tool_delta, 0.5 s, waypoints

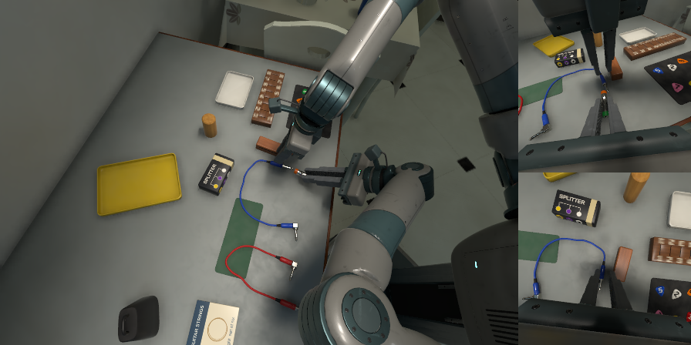R 113 592 336, -18 98 5, 26 0 96, 22. L 196 614 286, -66 67 34, 46 0 89, 15. Camera 1388, 8 90 42, 100 -9 0

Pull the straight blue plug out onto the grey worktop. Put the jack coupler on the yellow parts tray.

R507607434490524524522 L599446528500500500485
